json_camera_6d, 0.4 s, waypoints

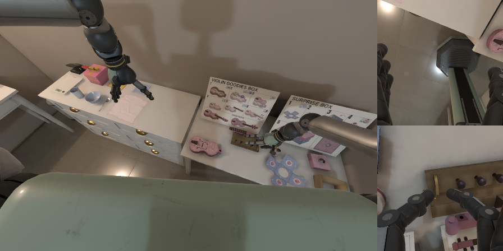R 447 128 786, -16 45 88, -93 -37 2, 15, tips 0 -17 145, 23 96 135, 0 16 147, -23 100 131. L -238 -126 544, 0 51 86, 100 5 -3, 126, tips 0 76 145, 23 -74 147, 0 -74 147, -23 -74 147. Base. Camera 797, 0 -51 -86
{"right": {"position": [0.447, 0.128, 0.786], "rotation": [-0.336, 0.810, -0.480, -0.928, -0.373, 0.020], "gripper": 0.015, "thumb": [0.000, -0.017, 0.145], "index": [0.023, 0.096, 0.135], "middle": [0.000, 0.016, 0.147], "ring": [-0.023, 0.100, 0.131]}, "left": {"position": [-0.238, -0.126, 0.544], "rotation": [0.057, -0.858, 0.511, 0.998, 0.049, -0.029], "gripper": 0.126, "thumb": [0.000, 0.076, 0.145], "index": [0.023, -0.074, 0.147], "middle": [0.000, -0.074, 0.147], "ring": [-0.023, -0.074, 0.147]}, "base": [0.000, 0.000, 0.000]}

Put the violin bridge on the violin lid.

{"right": {"position": [0.447, 0.139, 0.805], "rotation": [-0.336, 0.811, -0.479, -0.928, -0.372, 0.021], "gripper": 0.015, "thumb": [0.000, -0.017, 0.144], "index": [0.023, 0.100, 0.132], "middle": [0.000, 0.016, 0.147], "ring": [-0.023, 0.103, 0.128]}, "left": {"position": [-0.237, -0.126, 0.544], "rotation": [0.057, -0.858, 0.511, 0.998, 0.049, -0.029], "gripper": 0.126, "thumb": [0.000, 0.076, 0.145], "index": [0.023, -0.074, 0.147], "middle": [0.000, -0.074, 0.147], "ring": [-0.023, -0.074, 0.147]}, "base": [0.000, 0.000, 0.000]}
